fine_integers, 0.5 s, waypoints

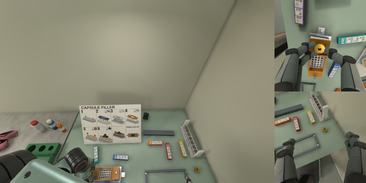R 297 -248 162, 68 0 -73, 0 -100 0, 126, tips 0 -75 146, 12 74 147, -12 74 147. L 178 309 77, 0 0 -100, 90 44 0, 15, tips 0 17 144, 12 -17 147, -12 -12 146. Base. Camera 130 26 823, 70 24 -67, 32 -95 0
29715,-24780,16206,29230,45,11496,12610,0,-7490,14558,1152,7366,14673,-1151,7367,14672,17797,30949,7706,16682,26615,-76,1507,0,1749,14431,1151,-1738,14680,-1152,-1199,14582,0,0,0

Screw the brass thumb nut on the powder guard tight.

29646,-24739,16232,29222,50,11497,12610,0,-7487,14560,1152,7360,14675,-1152,7360,14675,17598,31058,7767,24091,20192,-41,0,0,251,13791,1151,67,13979,-1151,-87,14138,4,28,0
